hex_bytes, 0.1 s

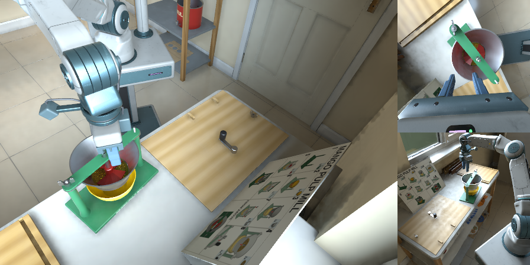R -146 480 335, 0 100 0, -31 0 95, 41. Base. Camera 724, 7 76 64, 100 -9 0

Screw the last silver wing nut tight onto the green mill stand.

70A83184E7FA7FC714A04800800800
